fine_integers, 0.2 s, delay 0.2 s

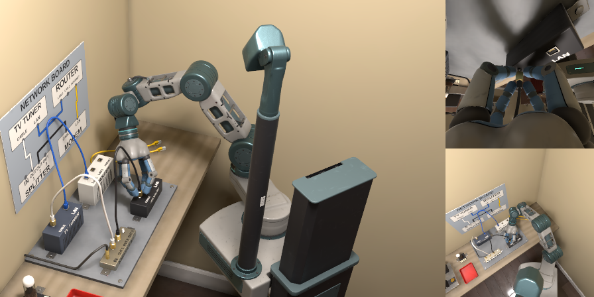R 323 301 91, -57 10 -81, -68 -61 41, 27, tips 0 -23 157, 23 0 158, 0 23 157, -23 0 157. Base. Camera -910 912 1312, 64 -47 -61, -55 -83 7
32251,30137,9100,25168,-12896,-8616,2690,0,-2290,15734,2306,0,15753,0,2300,15698,-2288,0,15721,0,0,0

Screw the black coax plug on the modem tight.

32315,30169,9083,25097,-13015,-8631,1811,0,-1791,15734,1805,0,15753,0,1400,15698,-1888,0,15721,10,0,-2
